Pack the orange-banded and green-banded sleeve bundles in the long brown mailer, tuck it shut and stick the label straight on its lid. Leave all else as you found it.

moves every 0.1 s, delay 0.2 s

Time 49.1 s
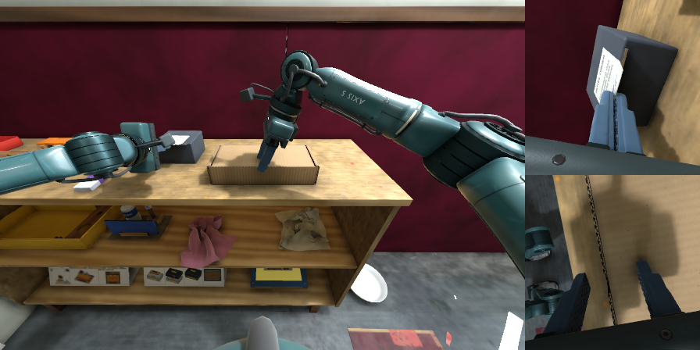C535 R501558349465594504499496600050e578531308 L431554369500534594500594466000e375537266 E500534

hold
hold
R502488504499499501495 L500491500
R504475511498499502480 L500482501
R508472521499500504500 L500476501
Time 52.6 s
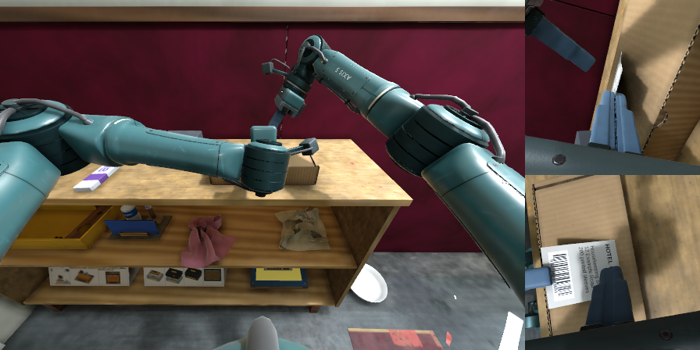C535 R504549372451587499499500600000e562528310 L502552354498534594501594466000e428525307 E500534

R494514497 L500506499e502498500
R498511499 Le500500500
R500510499
R500510499
R500508499
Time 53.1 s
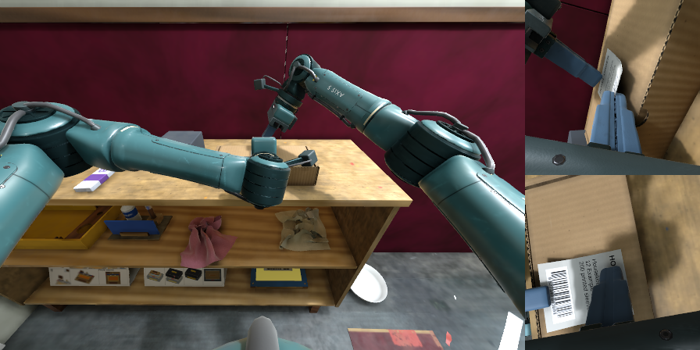C535 R500557371451587500499500600000e565533311 L502556353498534594501594466000e429525307 E500534

hold
hold
L500498501500500500512
L500495502
hold
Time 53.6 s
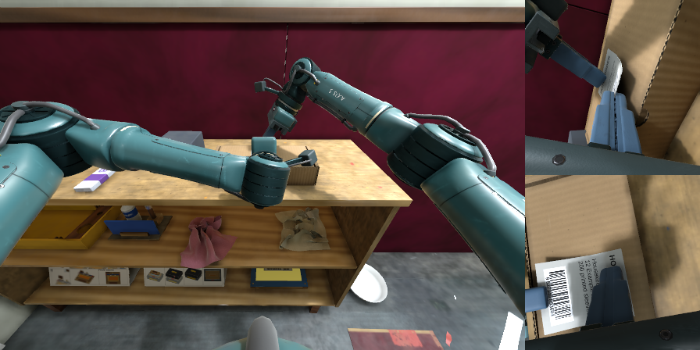C535 R500557371450587501499499600000e566533311 L502556353498534594500594466000e429524307 E500534

L500499500
L500499494
L499498487e502489497
L499496482e503481495
L497494482e500485495
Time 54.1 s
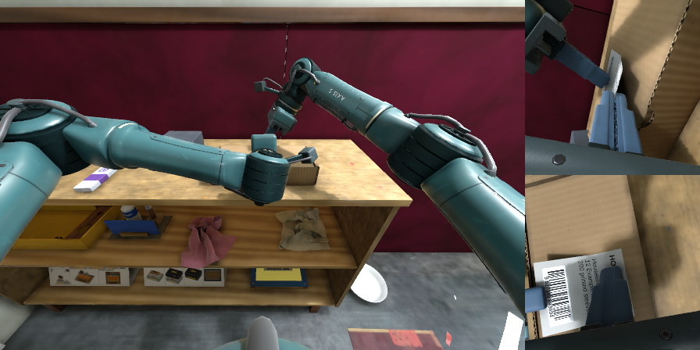C535 R500557370451587500499500600000e566533311 L501555353497534594501594466009e429522306 E500534

R500501502 L482490492e482490492
R501496500 L467483499499499500510
R500495488 L461478502
R501497476 L460475504500500500525
R501504481 L461473506
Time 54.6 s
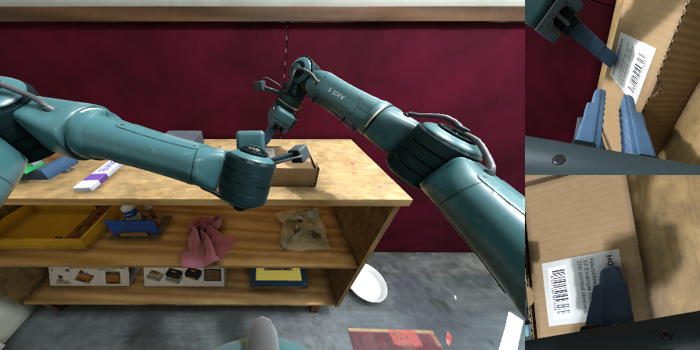C535 R501556369451587499499500600000e568533310 L491548347497535594501594465022e416516300 E500534

R500509493 L462471507500500500539
R500507499 L463470508
L465473508
R500499500 L479484505
R500495497 L493494502
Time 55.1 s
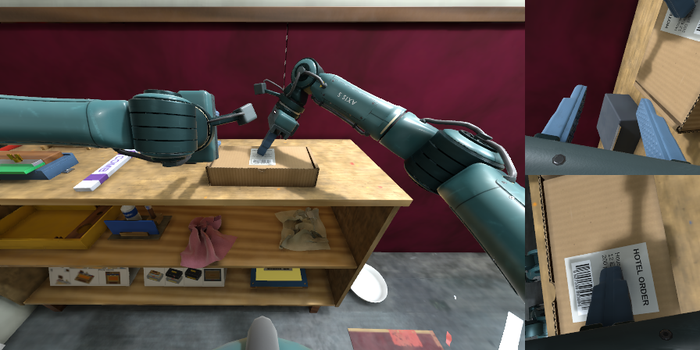C535 R501557363451587500499500600000e574535310 L470532350498534594501594466062e395515286 E500534

R500495486
R501498476500500499500
R501505482
R500509494
R500507499
